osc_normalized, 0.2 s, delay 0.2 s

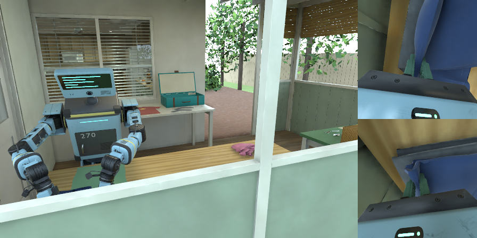R 683 -181 864, 21 26 -94, -98 -1 -22, 12. L 691 2 864, 20 -37 -91, -98 0 -22, 14. Base. Camera 1732 83 1547, -92 29 -26, 30 95 -2

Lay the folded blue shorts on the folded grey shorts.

[0.011, 0.001, 0.016, 0.001, -0.037, 0.004, 0.52, 0.012, -0.001, 0.013, 0.000, -0.037, 0.010, 0.78, 0.000, 0.000, 0.000]
